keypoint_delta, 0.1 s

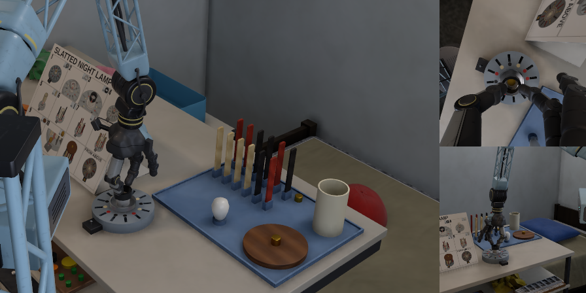R -194 954 1430, -11 99 4, 44 1 90, 22, tips 0 -24 176, 30 96 176, 0 22 178, -30 95 176. Base. Camera 1053, 3 51 86, 100 -5 0

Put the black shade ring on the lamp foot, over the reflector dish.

R500505500506500513494500487t500507497i500500500m500488496r500500500 B500500500
